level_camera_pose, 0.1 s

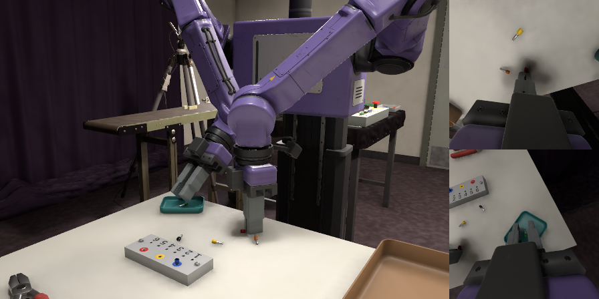R -90 278 757, -53 70 -48, -67 0 74, 19. L 52 300 643, 2 100 1, -31 0 95, 2. Camera 1113, 0 24 97, 100 0 0
R478569439447570452433500574019 L513575411502600501469500595002

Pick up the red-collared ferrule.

R477567439447570452433500574019 L513568411502600502470499596000
